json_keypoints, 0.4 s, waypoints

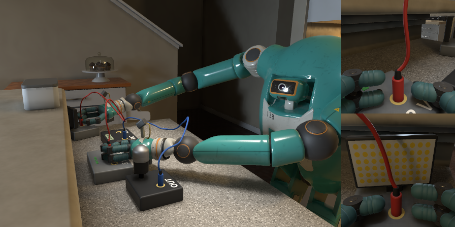R 710 -444 963, 97 16 -18, 17 -98 4, 26, tips 0 -22 130, 12 21 131, -12 21 130. L 699 -131 960, 68 -73 -10, -74 -67 -7, 26, tips 0 22 130, 12 -21 131, -12 -22 130. Base. Camera 902 615 1250, -47 -85 -24, -88 48 0
{"right": {"points": [593.2, -462.8, 985.5, 705.6, -420.8, 962.4, 713.5, -466.4, 964.4], "thumb": [0.0, -22.1, 129.7], "index": [11.5, 21.2, 130.9], "middle": [-11.5, 21.3, 130.3]}, "left": {"points": [617.5, -42.9, 971.7, 681.6, -146.1, 958.0, 715.8, -114.9, 961.1], "thumb": [0.0, 22.0, 129.7], "index": [11.5, -21.2, 130.8], "middle": [-11.5, -21.8, 130.2]}, "base": [0.0, 0.0, 0.000]}

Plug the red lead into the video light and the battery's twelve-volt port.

{"right": {"points": [571.4, -466.9, 997.5, 683.5, -424.9, 972.8, 691.4, -470.4, 974.8], "thumb": [0.0, -22.7, 129.8], "index": [11.5, 21.1, 131.0], "middle": [-11.5, 21.1, 130.2]}, "left": {"points": [610.0, -34.9, 977.4, 673.9, -138.2, 963.0, 708.6, -106.4, 966.6], "index": [11.5, -21.1, 130.9], "middle": [-11.5, -23.1, 130.8]}, "base": [0.1, 0.0, 0.000]}
